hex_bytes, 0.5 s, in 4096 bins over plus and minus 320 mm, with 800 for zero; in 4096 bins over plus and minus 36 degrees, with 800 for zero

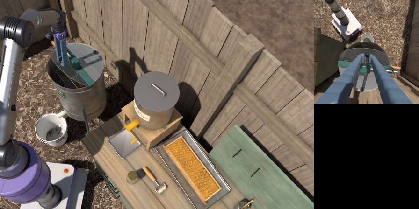R -474 1754 1184, -9 99 -6, -65 -1 76, 22. Camera 2837, 10 89 44, 99 -11 0

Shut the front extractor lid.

92C7FE9C2808703816E5C
